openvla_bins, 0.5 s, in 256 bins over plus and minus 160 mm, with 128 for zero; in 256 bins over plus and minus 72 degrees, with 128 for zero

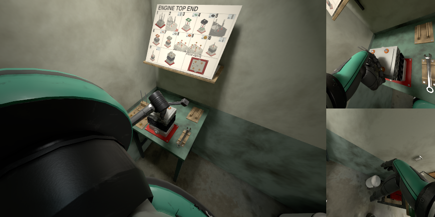R 577 178 26, 1 70 71, 68 -52 51, 96, tips 15 -12 123, 21 106 124, 4 106 125, -13 107 122, -28 104 102. L -6 40 602, 0 71 71, 7 71 -70, 1, tips 17 -34 106, 18 -58 108, 6 -43 68, -10 -40 60, -21 -39 54. Base. Head 43 45. Camera 641, -1 -70 -71

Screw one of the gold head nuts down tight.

128 128 128 128 128 128 255 128 128 128 128 128 128 128 128 128 128 128 128 128 128 128 130 127 130 129 195 196 0 128 128 128 128 128 128 128 127 125 128 127 126 127 127 126 128 128 128 128 128
